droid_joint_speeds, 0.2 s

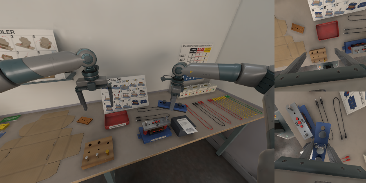R joints 118 57 -114 104 -76 86 -14, 575 -373 969, -1 0 -100, 85 -53 -1, 54. L joints 107 26 -88 98 106 -97 73, 587 88 1047, 0 0 -100, 0 -100 0, 128. Torso joints 626. Base. Camera 146 -24 1375, 84 -20 -50, -24 -97 0

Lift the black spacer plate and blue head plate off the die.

[-0.04, 0.09, -0.10, -0.59, -0.02, 0.02, 0.38, 0.66, 0.00, 0.00, 0.00, 0.00, 0.00, 0.00, 0.00, 0.00, 0.000, 0.000, 0.000, 0.00]
